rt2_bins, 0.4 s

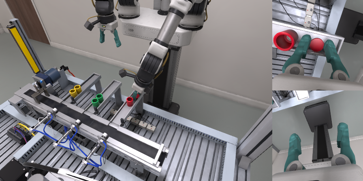R 394 -82 1144, 0 0 -100, 0 -100 0, 72. L 479 87 973, 0 -34 -94, -100 0 0, 26. Camera 907 331 1468, -63 -36 -69, -47 88 -3

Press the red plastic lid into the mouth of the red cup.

0 128 128 128 128 128 128 0 128 128 148 128 128 128 198
